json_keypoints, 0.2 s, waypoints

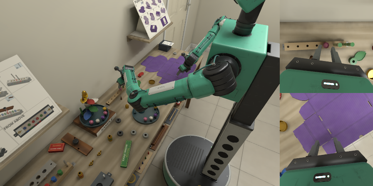R 383 -355 81, 38 -18 -91, -43 -90 0, 50. L 733 36 76, 41 -9 -91, -21 -98 0, 33. Base. Camera 72 889 975, 37 -64 -67, -87 -50 0
{"right": {"points": [337.2, -333.2, 189.4, 398.0, -323.6, 80.6, 368.3, -386.9, 80.9]}, "left": {"points": [683.3, 46.6, 184.9, 726.9, 10.3, 75.9, 738.2, 62.0, 76.0]}, "base": [0.0, 0.0, 0.000]}

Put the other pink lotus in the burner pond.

{"right": {"points": [337.6, -333.2, 189.1, 398.4, -323.7, 80.3, 368.6, -387.0, 80.7]}, "left": {"points": [693.8, 44.8, 169.4, 737.5, 8.4, 60.5, 748.8, 60.1, 60.6]}, "base": [0.0, 0.1, 0.000]}
